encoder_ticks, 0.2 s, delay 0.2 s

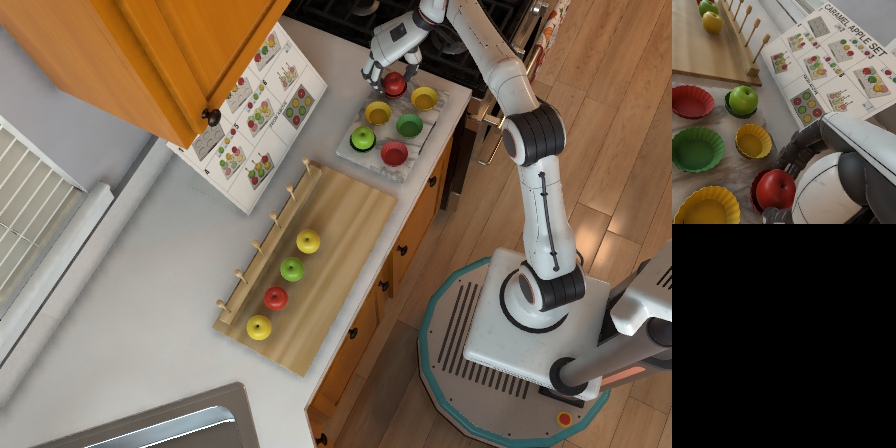R joints 51 33 67 10 95 -122, 561 -401 58, 0 1 -100, 82 58 1, 48, tips 21 32 177, 34 101 178, 9 100 178, -14 60 80, -31 59 72. Torso joints 408. Base. Camera 274 475 1460, 19 -30 -93, -93 -35 -8
2628,2428,2815,2158,3125,659,48,21,32,177,34,101,178,9,100,178,-14,60,80,-31,59,72,408,0,0,2048

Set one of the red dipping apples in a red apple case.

2628,2428,2819,2160,3122,659,50,21,31,177,34,102,178,9,102,178,-14,59,80,-30,59,72,408,0,0,2048
